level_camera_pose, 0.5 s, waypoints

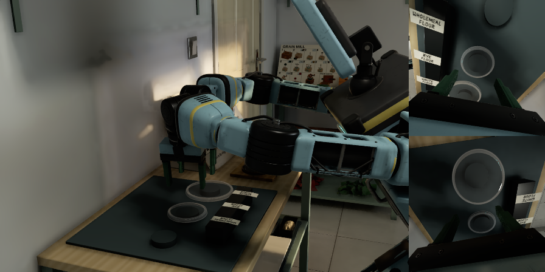R -36 462 1220, -2 99 -13, 96 -2 -27, 82. L -64 459 1118, 3 99 13, -96 0 27, 82. Base. Camera 1370, -1 28 96, 100 3 0
R491615555498599487596498473082 L484615530503599513404500527082 B500500500

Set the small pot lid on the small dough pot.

R489626542497599487593499464082 L479625517505599513407500536082
